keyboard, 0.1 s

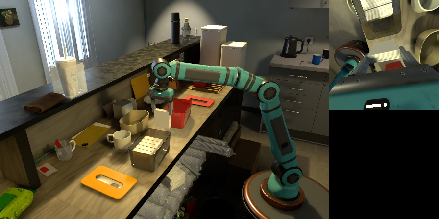R -22 571 1184, 1 100 1, -91 0 40, 81. Base. Camera 774, -1 43 90, 100 2 0

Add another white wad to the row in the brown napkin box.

> a7 f1 s15 x1
